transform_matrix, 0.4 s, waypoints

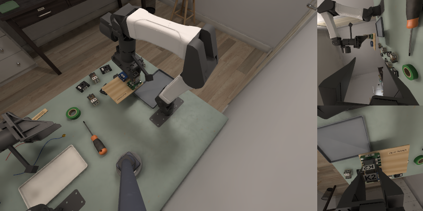R 228 -263 150, 20 6 -98, -2 100 5, 34. L 271 90 158, -5 -99 -10, 40 7 -91, 75. Camera -116 -47 626, 32 -34 -88, -73 -68 0
right matrix: -0.980 -0.018 0.200 0.228 -0.007 0.998 0.056 -0.263 -0.200 0.054 -0.978 0.150; gripper: 0.034
left matrix: -0.915 0.400 -0.053 0.271 0.088 0.070 -0.994 0.090 -0.394 -0.914 -0.099 0.158; gripper: 0.075

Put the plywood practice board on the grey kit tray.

right matrix: -0.993 -0.061 0.098 0.224 -0.058 0.998 0.041 -0.328 -0.100 0.035 -0.994 0.124; gripper: 0.024
left matrix: -0.914 0.403 -0.053 0.273 0.088 0.068 -0.994 0.090 -0.397 -0.913 -0.098 0.160
